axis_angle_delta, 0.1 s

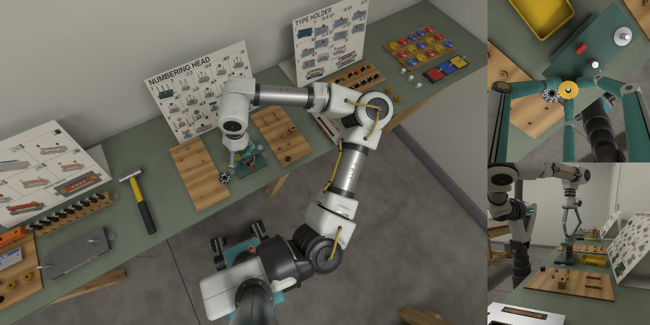R 436 -110 127, 0 0 -100, -91 -41 0, 23, tips 0 -18 199, 15 9 200, -16 9 200. Camera 144 -27 867, 34 -12 -93, -35 -94 0

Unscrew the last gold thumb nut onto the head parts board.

position: 0.0 0.0 0.1; rotation: 0.02 0.00 1.00 36.0; gripper: 0.8; thumb: 0.0 1.2 -0.3; index: -1.5 -1.1 -0.6; middle: 1.4 -0.9 -0.5
